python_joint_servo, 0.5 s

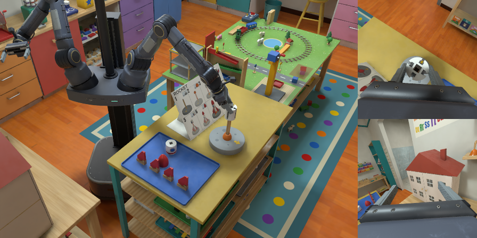R joints 16 -28 -77 125 55 84 51, 185 -436 430, 98 18 -7, 18 -98 -10, 110. L joints 23 26 -41 91 -25 24 50, 318 703 256, 4 56 -83, 100 -8 0, 57. Torso joints 577. Base. Camera 1674 497 1328, -76 -3 -65, -5 100 0
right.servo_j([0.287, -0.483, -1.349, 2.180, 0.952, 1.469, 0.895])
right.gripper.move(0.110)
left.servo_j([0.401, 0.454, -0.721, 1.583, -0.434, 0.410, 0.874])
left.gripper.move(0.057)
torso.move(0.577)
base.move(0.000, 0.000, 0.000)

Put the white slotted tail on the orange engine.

left.servo_j([0.444, 0.575, -0.723, 1.605, -0.411, 0.277, 0.917])
left.gripper.move(0.047)
